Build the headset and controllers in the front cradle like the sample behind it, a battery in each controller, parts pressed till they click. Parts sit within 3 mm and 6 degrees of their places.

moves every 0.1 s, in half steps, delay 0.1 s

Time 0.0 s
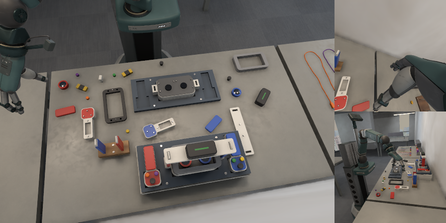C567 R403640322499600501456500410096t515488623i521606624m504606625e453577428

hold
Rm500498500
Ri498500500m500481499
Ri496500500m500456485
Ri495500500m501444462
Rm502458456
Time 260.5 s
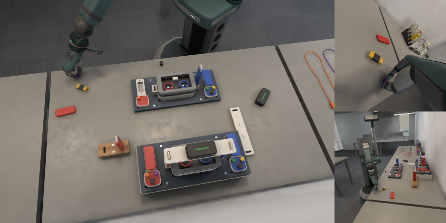C567 R402704382487599507435497424002t514533624i516557625m506544570e484608450

R516488493i501493498m500500497
R537478485500494500500t502509498m500500497
R563470474500490500500m500500497
R588470465500486500500t502508498m500500497
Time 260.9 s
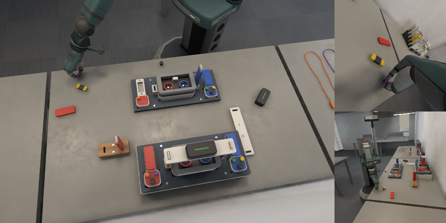C567 R409700379486599507438497421002t514534624i516558625m507544566e488603450

R609472456500482500500m500500497
R621474452500480500500m500501498
R626474450501478498500
R629476449501478498500t501507498
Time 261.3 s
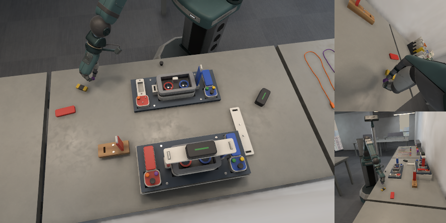C567 R433695370485599505450497413002t515534624i516558625m507545563e500594449

R630480447501478498500
R630484447501476498500
R632486446500476500500
R628488446500476500500
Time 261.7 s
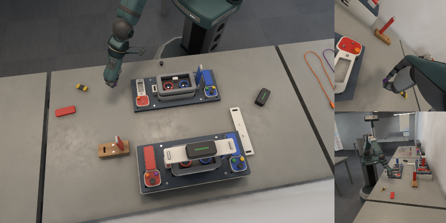C567 R460691359484599502466497406003t515534624i516558625m507545563e511589448

R619494451501478498500
R601502459501482498500
R577510469500486500500
R550512479500492500500
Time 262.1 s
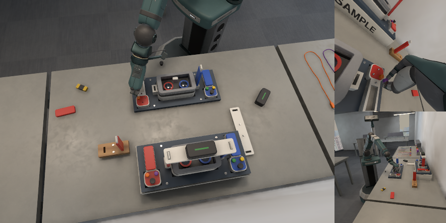C567 R478691351485599501478497403003t515534624i516558625m507545563e518588445

R525508491
R508502497
R503500499498500499500
hold
